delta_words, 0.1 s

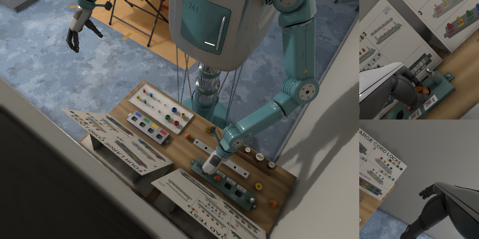R -384 633 699, 0 100 0, -74 0 -68, 96, tips 15 -12 123, 21 106 124, 4 106 125. L 109 934 246, -2 100 0, 62 1 79, 8, tips 15 -30 124, 15 -60 126, 7 -45 63. Base. Camera 974, -1 88 47, 100 1 0

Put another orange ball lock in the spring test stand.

R right 0 tipaway 0 L left 1 down 7 close 8t500492498i501507497m500500500
